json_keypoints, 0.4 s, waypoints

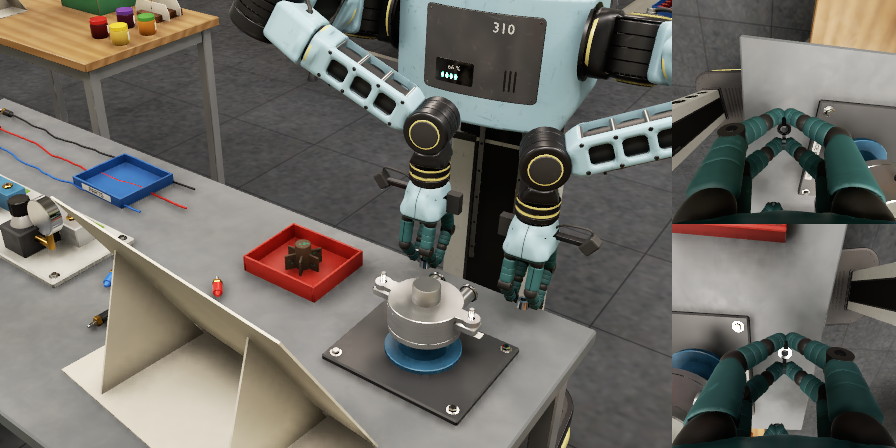R 342 16 64, -1 0 -100, -100 6 1, 0, tips 18 -4 130, 19 9 130, -19 7 130, -19 -6 130. L 366 183 62, 1 0 -100, 100 -4 1, 0, tips 19 7 130, 19 -6 131, -19 -7 130, -19 7 130. Base. Camera 1302 406 756, -74 -42 -52, -49 87 -1
{"right": {"points": [342.6, 15.2, 184.3, 352.0, 15.0, 64.3, 332.1, 16.2, 64.4], "thumb": [18.2, -4.3, 129.9], "index": [18.6, 8.8, 130.4], "middle": [-18.6, 6.7, 130.0], "ring": [-18.6, -6.5, 130.0]}, "left": {"points": [365.2, 183.4, 182.0, 375.8, 182.4, 62.1, 355.8, 183.2, 62.0], "thumb": [19.0, 6.7, 129.6], "index": [18.6, -6.3, 130.8], "middle": [-18.6, -6.6, 130.3], "ring": [-18.6, 6.5, 130.3]}, "base": [0.0, 0.0, 0.000]}

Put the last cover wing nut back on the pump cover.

{"right": {"points": [393.7, 13.7, 271.0, 400.5, 20.4, 151.0, 385.6, 7.1, 151.1], "thumb": [18.2, 23.0, 111.0], "index": [18.6, -30.7, 98.1], "middle": [-18.6, -30.9, 98.0], "ring": [-18.6, 30.3, 99.1]}, "left": {"points": [414.0, 169.9, 269.5, 421.8, 176.5, 149.5, 406.1, 164.2, 149.5], "thumb": [19.0, -20.2, 111.5], "index": [18.6, 32.0, 97.3], "middle": [-18.6, 31.6, 97.9], "ring": [-18.6, -31.5, 97.9]}, "base": [0.0, -0.1, 0.000]}
